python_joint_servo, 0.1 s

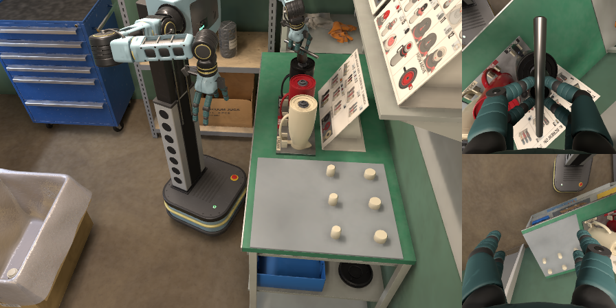R joints 9 105 3 111 -72 96 111, 382 -419 491, 0 0 -100, 0 100 0, 112, tips 19 -66 131, 19 66 131, -19 66 131, -19 -66 131. L joints 56 51 -61 118 -122 112 126, 435 253 338, 8 30 -95, 32 90 31, 9, tips 20 13 129, 19 -12 130, -19 -12 130, -19 14 130. Torso joints 909. Base. Camera 922 -1223 1284, -35 59 -72, 88 47 -4
right.servo_j([0.151, 1.831, 0.060, 1.932, -1.253, 1.674, 1.937])
right.gripper.move(0.112)
right.move_thumb(0.019, -0.066, 0.131)
right.move_index(0.019, 0.066, 0.131)
right.move_middle(-0.019, 0.066, 0.131)
right.move_ring(-0.019, -0.066, 0.131)
left.servo_j([0.984, 0.893, -1.070, 2.051, -2.122, 1.961, 2.202])
left.gripper.move(0.009)
left.move_thumb(0.020, 0.013, 0.129)
left.move_index(0.019, -0.012, 0.130)
left.move_middle(-0.019, -0.012, 0.130)
left.move_ring(-0.019, 0.014, 0.130)
torso.move(0.909)
base.move(0.000, 0.000, 0.000)

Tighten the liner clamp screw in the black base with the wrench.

right.servo_j([0.159, 1.826, 0.052, 1.934, -1.256, 1.676, 1.938])
left.servo_j([1.010, 0.883, -1.112, 2.050, -2.118, 1.949, 2.292])
left.gripper.move(0.000)
left.move_thumb(0.018, -0.007, 0.119)
left.move_index(0.020, 0.020, 0.109)
left.move_middle(-0.018, 0.020, 0.109)
left.move_ring(-0.018, -0.019, 0.109)
torso.move(0.910)
